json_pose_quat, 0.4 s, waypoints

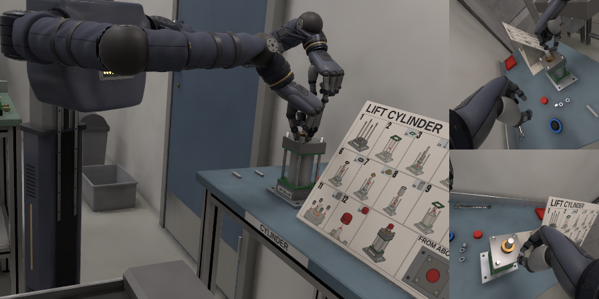R 603 112 167, -7 21 -97, 94 33 0, 0, tips 15 36 124, 16 59 125, 6 44 66, -9 40 58, -21 40 52. L 544 330 216, 0 0 -100, -87 50 0, 12, tips 15 -28 124, 15 -66 126, 7 -43 74, -10 -40 66, -22 -39 59. Base. Camera 1055 -956 427, -51 82 -26, 84 54 9
{"right": {"position": [0.603, 0.112, 0.167], "rotation": [0.093, -0.576, -0.809, -0.066], "gripper": 0.000, "thumb": [0.015, 0.036, 0.124], "index": [0.016, 0.059, 0.125], "middle": [0.006, 0.044, 0.066], "ring": [-0.009, 0.040, 0.058], "little": [-0.021, 0.040, 0.052]}, "left": {"position": [0.544, 0.330, 0.216], "rotation": [0.000, 0.501, -0.866, 0.000], "gripper": 0.012, "thumb": [0.015, -0.028, 0.124], "index": [0.015, -0.066, 0.126], "middle": [0.007, -0.043, 0.074], "ring": [-0.010, -0.040, 0.066], "little": [-0.022, -0.039, 0.059]}, "base": [0.000, 0.000, 0.000]}

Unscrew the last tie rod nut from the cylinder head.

{"right": {"position": [0.603, 0.113, 0.167], "rotation": [0.063, -0.272, -0.960, -0.017], "thumb": [0.017, 0.053, 0.118], "index": [0.019, 0.042, 0.119], "middle": [0.006, 0.044, 0.063], "ring": [-0.009, 0.041, 0.057], "little": [-0.021, 0.041, 0.052]}, "left": {"thumb": [0.014, -0.028, 0.124], "index": [0.015, -0.065, 0.125], "ring": [-0.010, -0.041, 0.066], "little": [-0.021, -0.039, 0.059]}}
